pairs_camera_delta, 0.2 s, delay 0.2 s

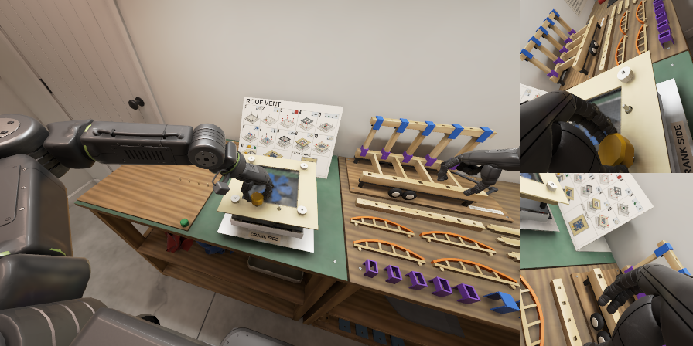R 478 27 422, 2 74 67, -34 -62 70, 40, tips 12 13 104, 20 66 105, 5 66 106, -8 34 56, -18 33 50. L -7 65 476, 0 74 68, -95 21 -23, 30, tips 13 -18 104, 20 -59 106, 6 -60 105, -9 -35 47, -18 -35 43. Base. Camera 540, 0 -73 -68

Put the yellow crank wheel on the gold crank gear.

R: position x=+0 y=+0 z=+0 grip=-1 thumb thumb_x=+0 thumb_y=+0 thumb_z=+1 index index_x=+0 index_y=+0 index_z=+1 middle middle_x=+0 middle_y=+0 middle_z=+0 ring ring_x=+0 ring_y=+0 ring_z=+0 little little_x=+0 little_y=+0 little_z=+0 | L: position x=-1 y=+0 z=+1 rotation rx=+0.2 ry=+0.1 rz=-0.2 grip=-15 thumb thumb_x=+1 thumb_y=-12 thumb_z=-2 index index_x=-1 index_y=+6 index_z=-1 middle middle_x=+0 middle_y=+5 middle_z=-1 ring ring_x=+0 ring_y=+0 ring_z=+0 little little_x=+0 little_y=+0 little_z=+0 | base forward=+0 left=+0 turn_left=+0.0
